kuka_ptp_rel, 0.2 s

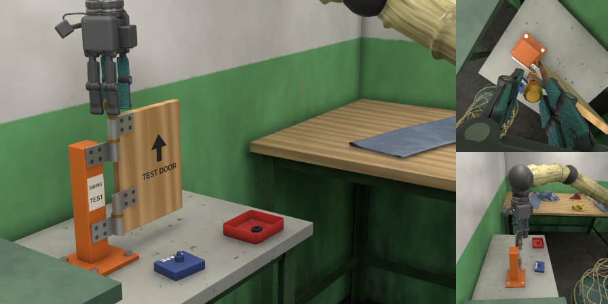R joints 114 9 81 70 -66 -94 -146, 815 126 297, 0 0 -100, 44 -90 0, 37. Torso joints 486. Camera -120 894 555, 63 -72 -28, -76 -65 -1

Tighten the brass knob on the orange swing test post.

PTP_REL {A1 0.02, A2 0.09, A3 0.02, A4 0.11, A5 0.00, A6 0.02, A7 -0.22}
GRIP(0.0)
